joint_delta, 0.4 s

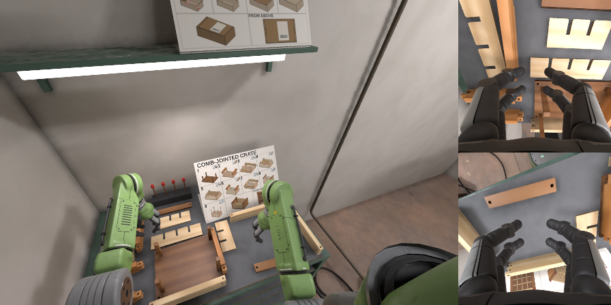R joints 15 -29 72 67 124 143 35, 432 -288 123, 0 0 -100, 28 96 0, 39, tips 18 -28 147, 18 28 147, -18 28 147, -18 -28 147. L joints -4 20 47 33 137 124 -128, 613 161 117, 0 0 -100, 1 -100 0, 30, tips 18 23 147, 18 -23 146, -18 -23 146, -18 23 146. Torso joints 840. Base. Head -18 37. Camera 117 -27 821, 76 -25 -60, -31 -95 0

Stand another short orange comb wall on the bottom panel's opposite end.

R500499501501500500499501t500500500i500500500m500500500r500500500 L555595394457549410496499i500500500m500500500r500500500 B500500500
